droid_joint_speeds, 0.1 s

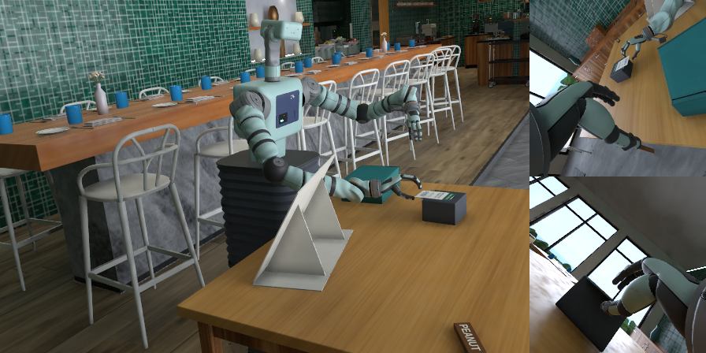R joints 43 36 -54 72 -71 -36 145, 668 -154 84, 82 24 -53, 51 15 85, 33, tips 13 16 105, 17 62 105, 3 62 105. L joints 44 49 -17 94 104 -86 0, 552 220 186, 8 -11 -99, -56 82 -14, 70, tips 13 2 104, 18 -81 106, 4 -81 105. Torso joints 250. Base. Camera 1191 -1820 642, -54 80 -26, 84 54 -10

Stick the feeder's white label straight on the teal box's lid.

[0.20, -0.18, -0.07, -0.44, -0.27, 0.04, 0.35, 0.58, 0.000, 0.000, 0.000, 0.000, 0.000, 0.000, 0.000, 0.000, 0.000, 0.00, 0.00, 0.00, 0.00, 0.00, 0.00, 0.00, 0.13, 0.000, 0.000, 0.000, 0.000, 0.000, 0.000, 0.000, 0.000, 0.000, 0.000, 0.000, 0.000, 0.00]
